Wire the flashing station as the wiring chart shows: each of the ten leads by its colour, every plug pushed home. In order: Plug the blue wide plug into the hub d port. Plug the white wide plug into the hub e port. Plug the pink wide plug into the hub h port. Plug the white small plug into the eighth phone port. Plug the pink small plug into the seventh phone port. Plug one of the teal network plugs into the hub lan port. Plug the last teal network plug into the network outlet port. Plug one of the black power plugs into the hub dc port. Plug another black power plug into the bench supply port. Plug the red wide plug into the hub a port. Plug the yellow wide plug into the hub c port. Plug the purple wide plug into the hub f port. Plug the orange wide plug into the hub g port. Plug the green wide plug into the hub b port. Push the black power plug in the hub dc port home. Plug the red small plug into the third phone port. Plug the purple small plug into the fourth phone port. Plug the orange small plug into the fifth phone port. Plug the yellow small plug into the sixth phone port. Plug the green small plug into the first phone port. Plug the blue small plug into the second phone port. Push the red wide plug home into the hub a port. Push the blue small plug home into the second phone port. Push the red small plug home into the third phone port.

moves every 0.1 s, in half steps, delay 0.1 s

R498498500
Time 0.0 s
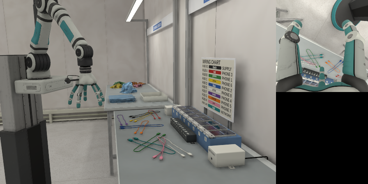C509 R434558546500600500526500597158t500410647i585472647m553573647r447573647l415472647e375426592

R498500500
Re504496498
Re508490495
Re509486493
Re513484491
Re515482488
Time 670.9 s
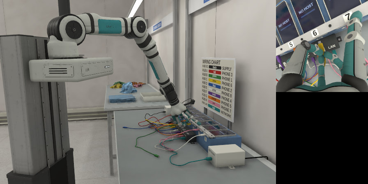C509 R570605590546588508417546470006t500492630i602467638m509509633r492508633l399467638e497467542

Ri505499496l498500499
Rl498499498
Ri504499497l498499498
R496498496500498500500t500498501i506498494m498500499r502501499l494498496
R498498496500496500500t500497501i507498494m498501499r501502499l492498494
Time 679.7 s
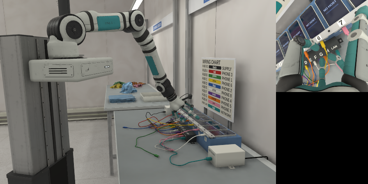C509 R571595590557582509419558488034t500475633i610465632m514520632r485521632l391464632e495459542

hold
hold
R508514497500500502500t500502500m499499500r501498500
R518528500500502504500t500502499i503499497m499499499r501499499l497499497
R520532500498504504500t500502500m499499500r500499500l496499497
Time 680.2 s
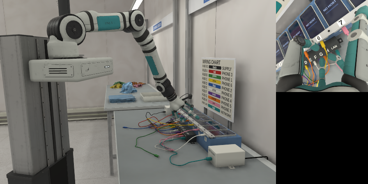C509 R572596590556582509419557488034t500475633i610465632m514520633r485520632l391464632e495461542

R516530500498502504500t500501499m499499499r500499499
R508528499t500503498i501499499m498497499r502497499l499500499
R502522498t500500499i503499497m500499500r500500501l498500498
R500512498t500499501m500500501r500500501
Ri503499497m501501501
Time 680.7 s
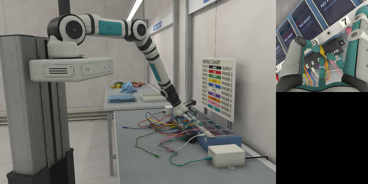C509 R576605590554584507417554489028t500478631i610464632m513518632r487518632l389464631e497471542

Ri503499497
hold
Rt500502500m499499500r501499500
Rt500505500i502499498m497496500r503496500
Rt500505500
Rt500505500m497496500r503496500
Rt500505500m497496500r503496500
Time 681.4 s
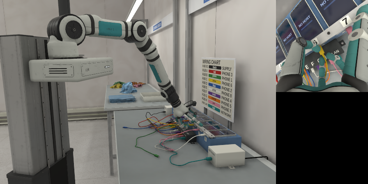C509 R576606590554584507417554489023t500481633i611464631m511516633r488516633l387464629e497472542

Rt500501499m499499499r501499499
Rt500502499i499500501m499498499r502498499l504501504
Rt500502499i498501502m499498499r502498499l506502505
Ri497501503
Ri497501503r502498499l505501504
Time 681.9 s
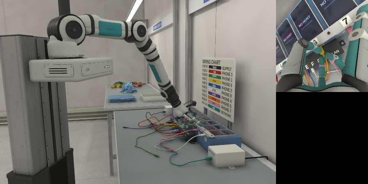C509 R576606590554584507417554489015t500485632i610464632m509512632r490513633l391465633e497472542

Rl505502504
Ri498501502r502498499l505501504
hold
hold
Rm498499500
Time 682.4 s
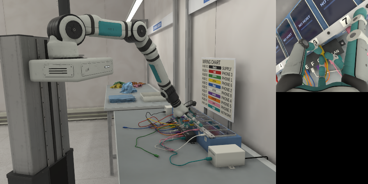C509 R576606590554584507417554489014t500486632i607465635m509512632r491513633l397466638e497472542

R496500498
R496502496t500501500m498499499
R500500498t500499501i504499496m499500500r501499500l489497491
R506496497t500499501r502499500
R510494499t500499501
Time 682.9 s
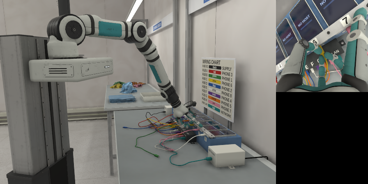C509 R576606590554584507417554489013t500486632i607465634m509511632r490512633l393465635e497473542

R510494499
R514492499i504498496r503497498
R516492500m498497499
R516494500m497495498r503494496
R516496498m497493497
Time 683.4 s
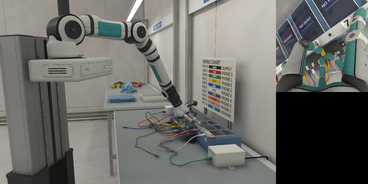C509 R578606590553584507416554488019t500486633i607465634m510517635r490517635l387463629e498473541

R516496500m496492497r504491495
Rm496491496r504490494
Rm496490495r504489494
Rm495490495r505489494
Rm495490495r505489494
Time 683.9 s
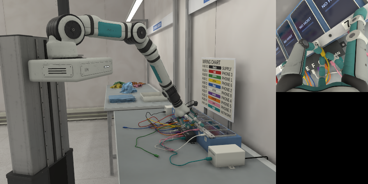C509 R578606590553584507416554488018t500486633i607465634m510515634r490515634l387463629e498474541

Rm494490494r506489493
hold
Rr507489493
Rt500499500r506490494
R508494499t500496500m496495495r504493494
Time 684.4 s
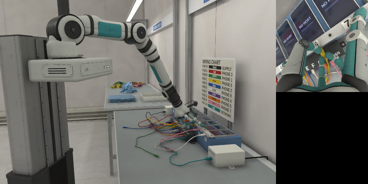C509 R578606590553584507416554488016t500486633i607465634m511512633r490513633l387463629e498474541

R498496498t500492500m498499495r502497494
R496496498t500491500m500503496r499501495
R500492498t500493500m501506497r499504496
R500490496m502506499r498505498
R498488496t500498500m502506500r498504499
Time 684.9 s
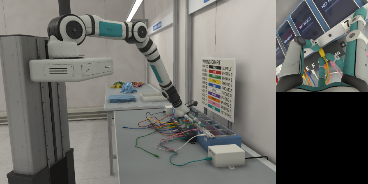C509 R578606590554584507417554489025t500476633i607465634m511515629r488515629l387463629e498473541

R496484498m503504502r499504500
R496476496m502503503r499503503
R490470497m502501503r499503504
R482466496
R473468495
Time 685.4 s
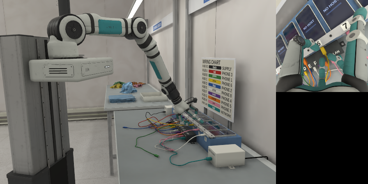C509 R577600590554584507417554489034t500475632i607465634m514520632r486520632l387463629e497468541

R467470493
R473478495
hold
hold
hold
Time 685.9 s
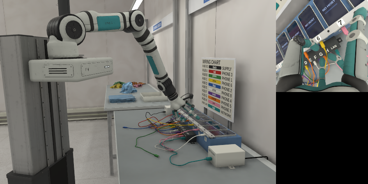C509 R572595590554584507417554488034t500475632i607465634m515520632r486521632l387463629e495460542

hold
R506512497t500502500i506499495m499499500r501498500
R514528499t500502499i505499495r500499499l501500501
R516532498t500504498i503499497m498497498r502497498l503501503
R512528501t500501500i503499497m499500500r500499500l501500500
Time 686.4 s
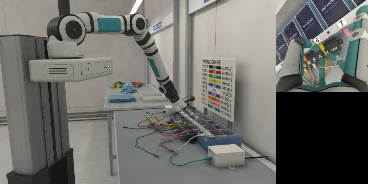C509 R574600589554584507417554489032t500476632i611464631m514519632r486519632l387463629e496464542

R506524499t500502499i500499500m499498499r501498499l501500500
R502522498t500499501i502499498m500500501r500500501l498499498
R500512498l498499498
Ri501500499
Rl498499498
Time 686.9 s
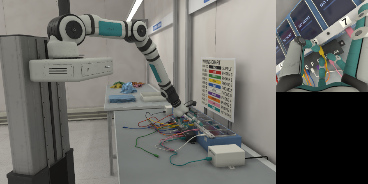C509 R576606590554584507417554489029t500477632i612463629m513518632r487518632l389464631e497472542

Rl498500498
hold
Rt500502500m499499500r501499500
Rt500505500m497496500r503496500
hold
Rt500504500m497496500r503496500
Rt500504500m497496500r503496500
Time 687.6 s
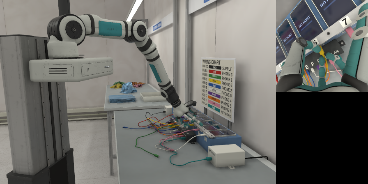C509 R576606590554584507417554489022t500481632i613463629m511515633r489516633l387464629e497472542

Rt500504500r503496500
Rt500501499i498501502m499498499r501498499l502500502
Rt500502499i494502505m499498498r502498498l505501504
Rr502498498l506502505
Ri494502505m498499499l506502505
